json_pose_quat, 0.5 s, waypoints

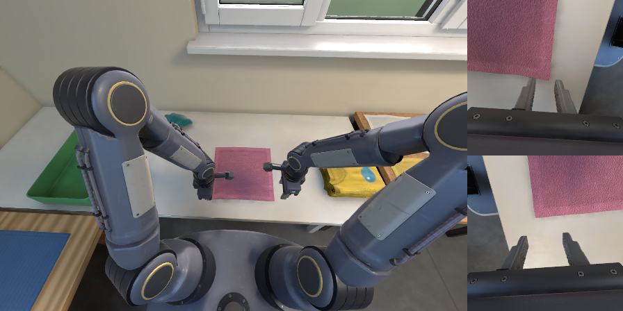R 341 -173 87, 0 3 -100, 100 -2 0, 53. L 327 117 43, 0 0 -100, -100 -3 0, 29. Base. Head 3 55. Camera 44 3 728, 57 3 -82, 5 -100 0
{"right": {"position": [0.341, -0.173, 0.087], "rotation": [0.009, -0.713, -0.701, -0.011], "gripper": 0.053}, "left": {"position": [0.327, 0.117, 0.043], "rotation": [0.001, -0.717, 0.697, 0.000], "gripper": 0.029}, "base": [0.000, 0.000, 0.000], "head": [0.051, 0.960]}

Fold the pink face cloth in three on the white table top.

{"right": {"position": [0.343, -0.148, 0.077], "rotation": [-0.002, -0.704, -0.710, 0.001]}, "left": {"position": [0.339, 0.117, 0.077], "rotation": [-0.001, -0.710, 0.704, 0.003], "gripper": 0.055}}
